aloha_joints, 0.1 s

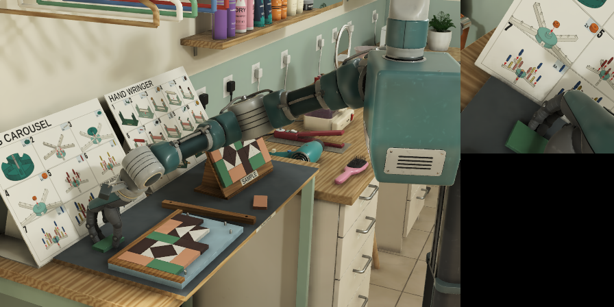R joints 64 21 -81 73 29 -76 84, 670 -63 907, 1 0 -100, 90 -43 1, 32, tips 14 18 125, 23 64 126, 6 65 125, -9 40 59, -21 39 54. Torso joints 789. Base. Camera 246 1249 1609, 10 -93 -34, -99 -11 1
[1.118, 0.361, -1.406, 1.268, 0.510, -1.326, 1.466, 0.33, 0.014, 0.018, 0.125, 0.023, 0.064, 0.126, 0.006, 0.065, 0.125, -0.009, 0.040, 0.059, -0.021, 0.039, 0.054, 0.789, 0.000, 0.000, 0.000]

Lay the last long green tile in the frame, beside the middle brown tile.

[1.128, 0.372, -1.401, 1.297, 0.508, -1.350, 1.468, 0.17, 0.016, 0.036, 0.122, 0.023, 0.059, 0.124, 0.006, 0.059, 0.123, -0.009, 0.040, 0.057, -0.021, 0.040, 0.053, 0.788, 0.000, 0.000, 0.000]
